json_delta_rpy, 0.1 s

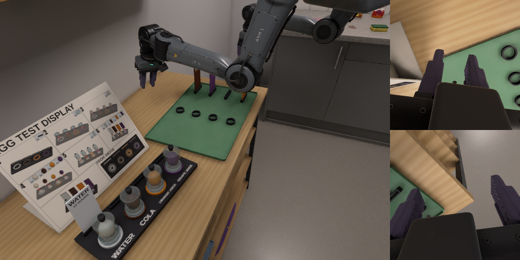R 523 -148 152, 0 0 -100, 0 -100 0, 94. L 501 445 197, 25 11 -96, -4 -99 -13, 31. Base. Camera -367 797 680, 65 -43 -63, -58 -81 -4

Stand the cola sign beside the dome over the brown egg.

{"left": {"position": {"x": 11.0, "y": -23.8, "z": -1.8}, "rotation": {"roll": 0.7, "pitch": 0.3, "yaw": -6.0}, "grip": 0.34}}
